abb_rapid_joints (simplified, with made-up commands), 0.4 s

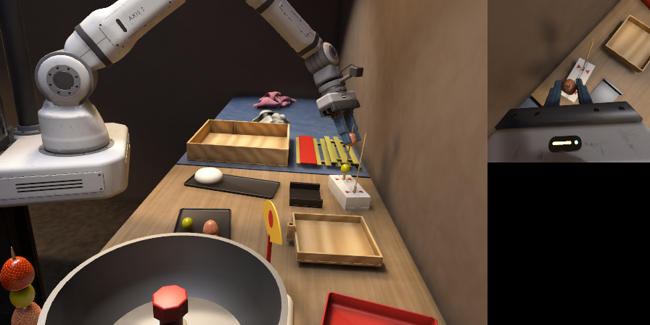R joints 0 46 85 -46 46 -83, 727 -109 150, 21 -51 -83, -91 -42 3, 29. Torso joints 546. Camera 222 -904 411, 25 90 -35, 97 -26 3
MoveAbsJ [-0.5,45.8,84.6,-45.8,45.7,-82.7], v10, fine, tool0;
g_MoveTo 29.0;
Set_torso [545.8];

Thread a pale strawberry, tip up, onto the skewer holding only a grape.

MoveAbsJ [-0.5,49.6,85.9,-49.7,42.2,-77.4], v150, fine, tool0;
g_MoveTo 27.6;
